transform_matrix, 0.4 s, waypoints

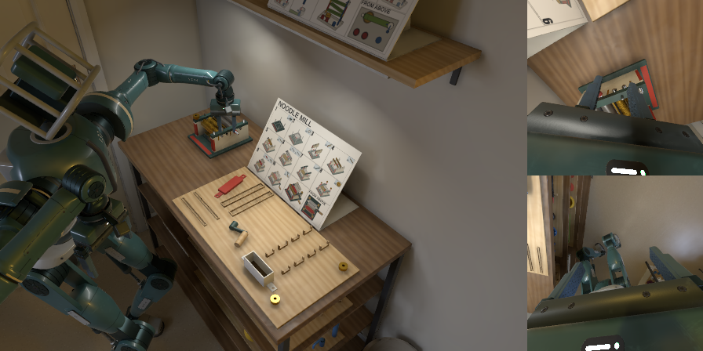R 281 -266 1114, -1 0 -100, -26 -97 0, 110. L 369 507 934, 0 0 -100, -99 -13 0, 43. Base. Camera 712 -801 1854, -11 75 -65, 99 15 0
right matrix: 0.966 -0.257 -0.006 0.281 -0.257 -0.966 0.001 -0.266 -0.006 0.000 -1.000 1.114; gripper: 0.110
left matrix: 0.127 -0.992 -0.004 0.369 -0.992 -0.127 -0.001 0.507 0.000 0.004 -1.000 0.934; gripper: 0.043
base: 0.000 0.000 0.000

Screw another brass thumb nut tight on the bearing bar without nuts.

right matrix: 0.966 -0.257 -0.006 0.281 -0.257 -0.966 0.002 -0.266 -0.006 0.000 -1.000 1.114
left matrix: 0.222 -0.975 -0.002 0.406 -0.975 -0.222 -0.006 0.371 0.006 0.003 -1.000 0.920
base: 0.000 0.000 -0.001
